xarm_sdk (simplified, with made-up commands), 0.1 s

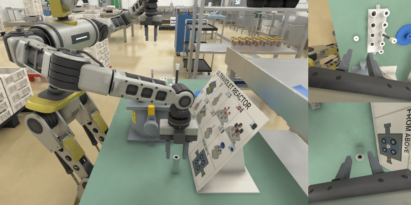R 567 -224 79, 0 0 -100, 96 27 0, 41. L 290 379 332, 0 0 -100, 100 0 0, 38. Base. Camera 641 -725 523, -26 85 -45, 96 29 1
right.set_servo_cartesian([566.5, -224.1, 78.6, -179.8, 0.0, 105.6])
right.set_gripper_position(321)
left.set_servo_cartesian([289.6, 379.5, 331.8, 179.8, -0.1, 90.2])
left.set_gripper_position(290)
base.move(0.0, 0.0, 0.0)

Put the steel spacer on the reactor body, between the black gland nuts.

right.set_servo_cartesian([566.5, -224.1, 56.6, -179.9, -0.1, 105.6])
left.set_servo_cartesian([289.7, 379.4, 332.0, 179.8, -0.1, 90.2])
